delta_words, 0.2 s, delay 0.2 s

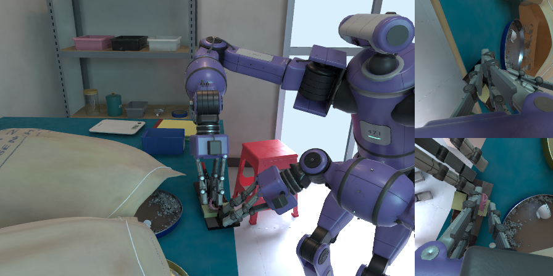R 12 461 742, 4 94 -34, -96 -6 -28, 19. L 67 489 692, -80 60 4, -60 -80 1, 6. Camera 528, 0 37 93, 100 -1 0

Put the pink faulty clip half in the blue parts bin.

R left 1 down 11 near 4 tipaway 0 L right 1 down 20 near 1 tipnear 1 tipright 3 open 1
